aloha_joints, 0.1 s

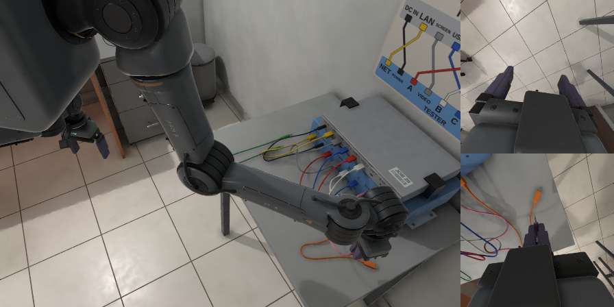R joints 0 8 102 86 -38 -88 5, 19 -691 872, 3 -9 -99, -93 -36 0, 8. L joints -23 12 -37 110 37 -82 2, 221 120 821, 0 0 -100, 0 -100 0, 94. Torso joints 577. Base. Camera -342 -443 1604, 63 12 -77, 19 -98 1
[-0.409, 0.216, -0.651, 1.912, 0.646, -1.431, 0.035, 1.00, 0.005, 0.138, 1.781, 1.496, -0.667, -1.539, 0.088, 0.08, 0.577, 0.000, 0.000, 0.000]

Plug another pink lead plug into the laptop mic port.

[-0.409, 0.216, -0.651, 1.911, 0.646, -1.430, 0.035, 1.00, 0.012, 0.176, 1.826, 1.462, -0.747, -1.552, -0.018, 0.00, 0.577, 0.000, 0.000, 0.000]
